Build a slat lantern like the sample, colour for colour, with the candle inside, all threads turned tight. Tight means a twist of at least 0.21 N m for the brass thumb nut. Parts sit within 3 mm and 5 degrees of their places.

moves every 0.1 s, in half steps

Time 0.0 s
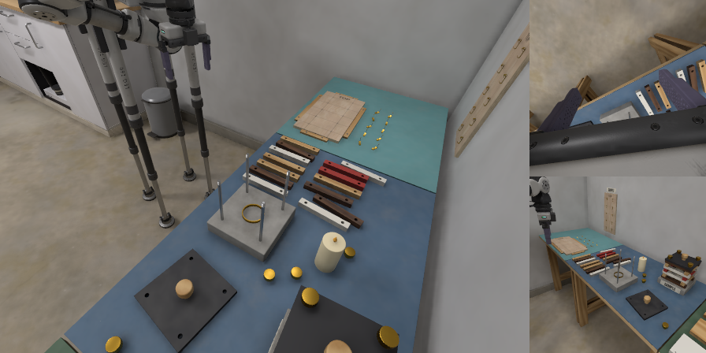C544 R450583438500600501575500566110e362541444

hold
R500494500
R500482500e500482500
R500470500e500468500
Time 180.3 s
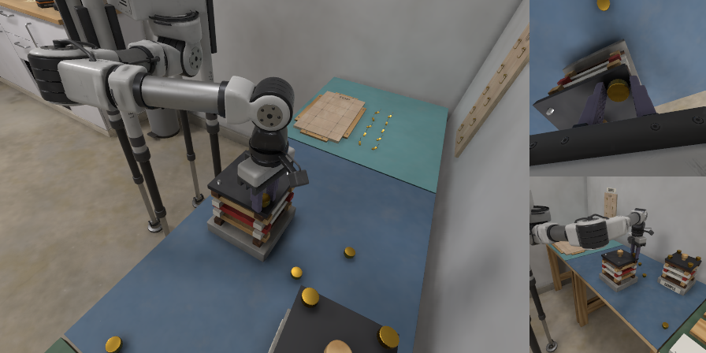C544 R506610340499600501442500419034e418553360

R500500500500382500500
R500500500500382500500
R500500500500382500500
R500500500500382500500
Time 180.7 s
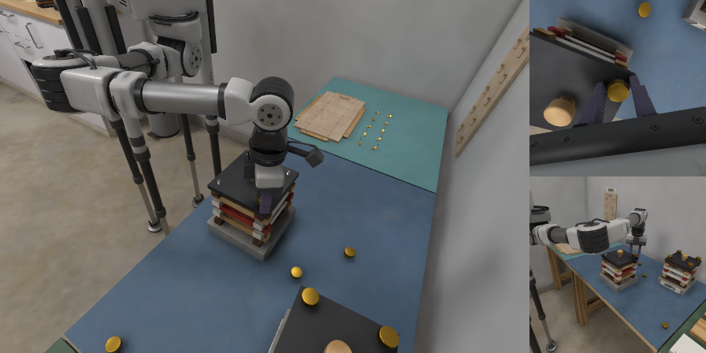C544 R506610340500600501519501402034e418557360

R500500500500382500500e500524496
R500500500500382500500
R500500500500382500500
R498502500500382500500
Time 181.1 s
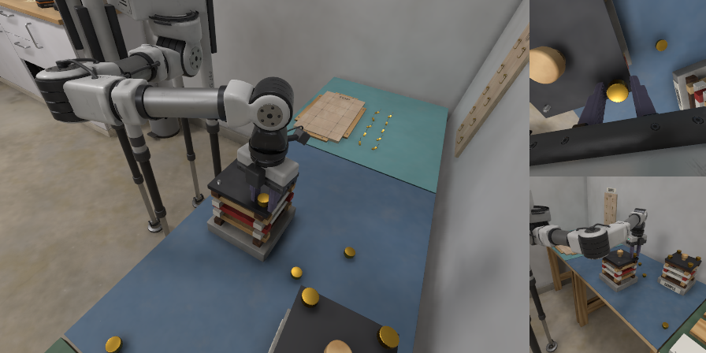C544 R506610340500600501585501447034e419561359

R500500500500382500500
R500500500500382500500
R500500500500382500500
R500500500500382500500
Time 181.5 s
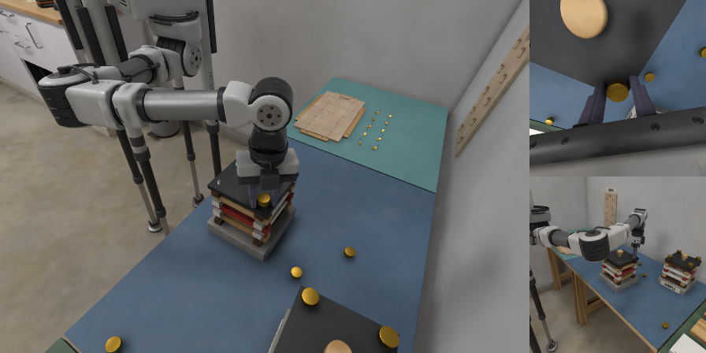C544 R506611340500600501597500525034e419563359

R500500500500382500500
R500500500500382500500
R500500498500390500500
R500500498500428500500
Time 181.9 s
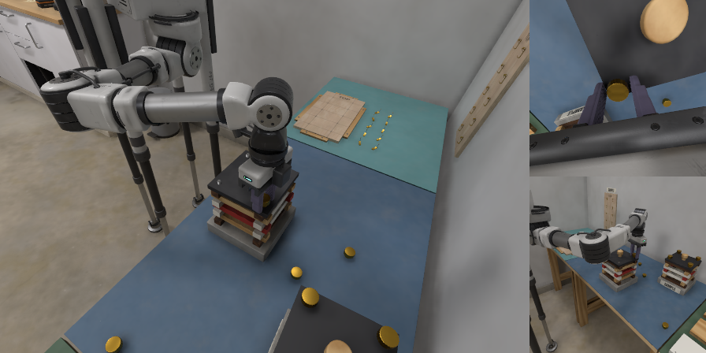C544 R506610340500600501552499586034e419565359

R500500500500468500500
hold
hold
hold
R500500500500502500486
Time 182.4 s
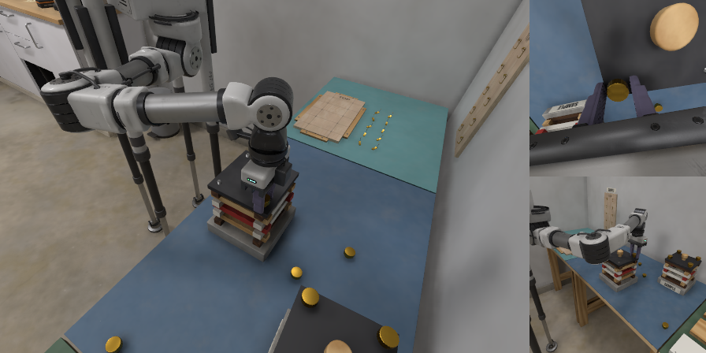C544 R506611340500600501546499589034e419565358

hold
hold
hold
hold
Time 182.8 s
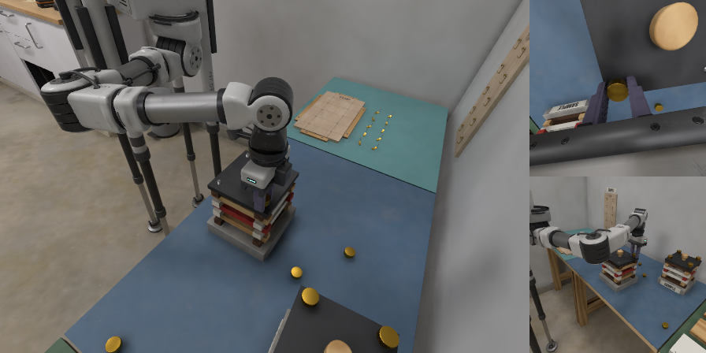C544 R506610340500600501547499588026e419565358

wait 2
R500500500500500500493
R500500500500524500500
R500500500500566500500e500500500
R500500500500602500500
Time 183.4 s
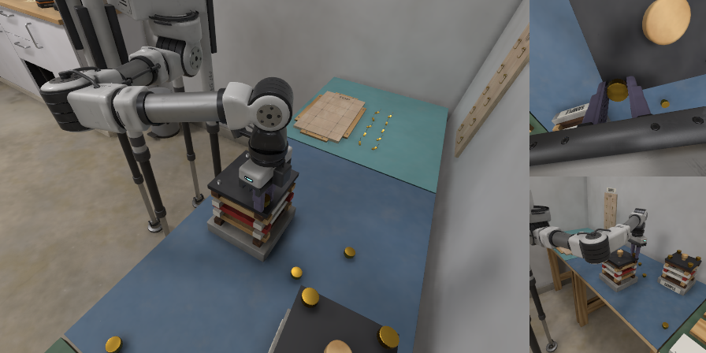C544 R506611340500600501563499578026e419565358

R500500500500616500500
R500500500500618500500
R500500500500618500500
R500500500500618500500
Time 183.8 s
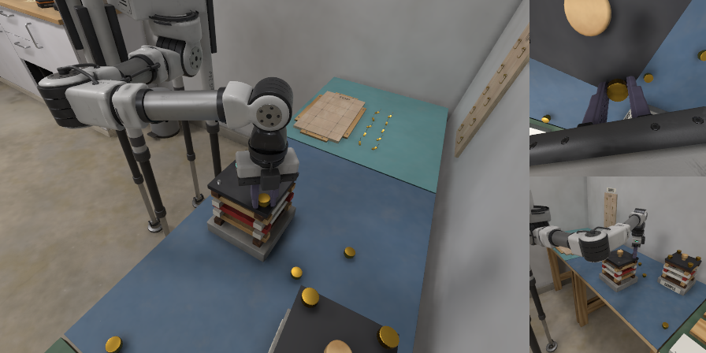C544 R506611340500600501600500509026e419563359

R500500500500618500500
R500500500500618500500
R500500500500618500500
R500500500500618500500e498492502
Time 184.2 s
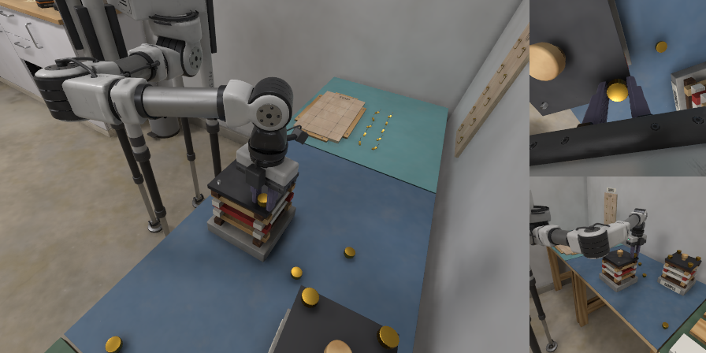C544 R506611340500600500575500434026e418560359

R500500500500620500500
R502500500500620500500
R502500500500618500500
R502500500500618500500
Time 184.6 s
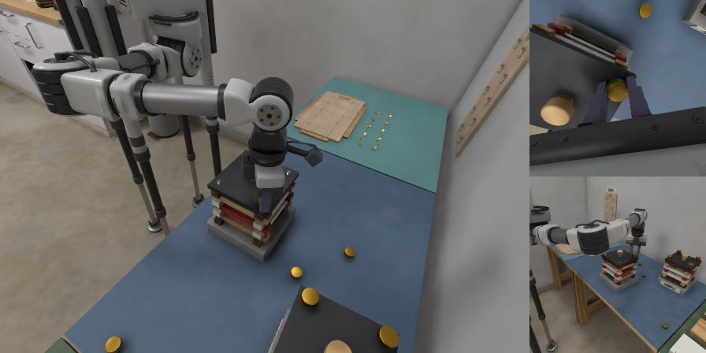C544 R506611340499600500503500400026e418557360

R502500500500618498500
R502500500500618498500
R502500500500618500500
R502500500500618500500
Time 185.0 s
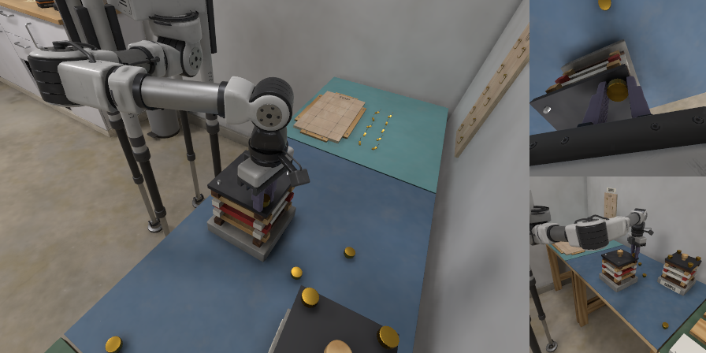C544 R505611340499600500429500429026e418553360

R502500500500618500500
R502500500500618500500
R502500500500618498500e502482504
R502500500500618498500
